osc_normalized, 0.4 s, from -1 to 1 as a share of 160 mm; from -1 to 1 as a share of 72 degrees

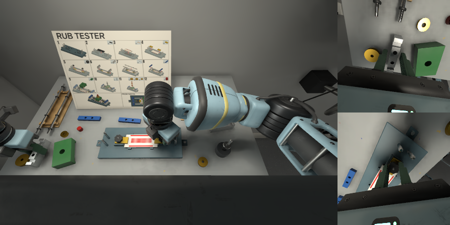R 375 24 49, 0 0 -100, -71 -71 0, 25. L 333 461 32, 0 0 -100, -1 -100 0, 33. Base. Head 0 56. Camera 169 1 514, 56 0 -83, 0 -100 0

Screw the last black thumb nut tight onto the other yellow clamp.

[-0.002, -0.003, 0.000, -0.004, -0.001, -0.255, 1.00, 0.001, 0.001, -0.038, 0.000, 0.000, 0.000, 0.41, 0.000, 0.000, 0.000, 0.000, 0.000]
